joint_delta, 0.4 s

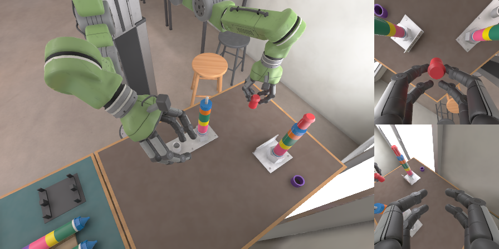R joints 36 -14 75 73 84 -128 97, 545 -350 358, 66 27 -70, 37 -93 0, 34, tips 18 -25 146, 18 25 146, -18 25 146, -18 -25 147. L joints -19 18 63 26 50 -135 88, 584 29 216, 1 0 -100, -94 -33 -1, 23, tips 18 19 147, 18 -20 147, -18 -13 145, -18 12 145. Torso joints 741. Camera 670 -509 747, -33 45 -83, 80 60 1

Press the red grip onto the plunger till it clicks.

R500505488511503497504499i500500500m500501500r500499500 L410485591499636325284485t500494498i500509498m500500500r500499500 T501
